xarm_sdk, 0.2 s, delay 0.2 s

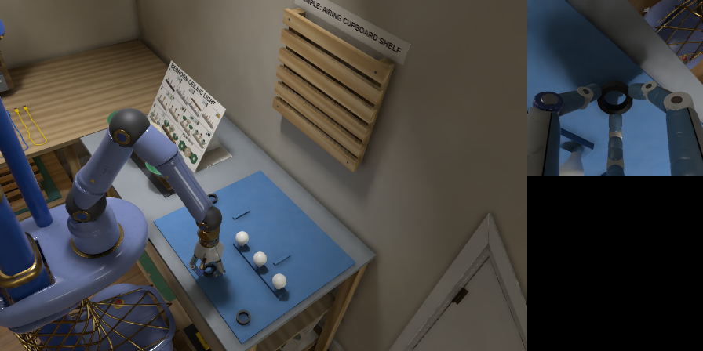R 314 -270 47, 0 0 -100, -21 98 0, 37, tips 0 -27 146, 23 13 146, -22 13 146. Base. Camera -50 -908 1200, 46 54 -70, 81 -58 8
arm.set_servo_cartesian([314.3, -269.6, 47.1, -179.9, -0.2, -167.8])
arm.set_gripper_position(221)
arm.move_thumb(0.0, -27.0, 145.9)
arm.move_index(23.5, 12.8, 145.9)
arm.move_middle(-22.1, 13.3, 145.8)
base.move(0.0, 0.0, 0.0)

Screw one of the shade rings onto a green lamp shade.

arm.set_servo_cartesian([320.4, -168.5, 87.9, -180.0, -0.2, -151.9])
arm.set_gripper_position(132)
arm.move_thumb(0.0, -12.0, 139.6)
arm.move_index(4.0, 1.7, 135.6)
arm.move_middle(-3.2, 2.3, 136.9)
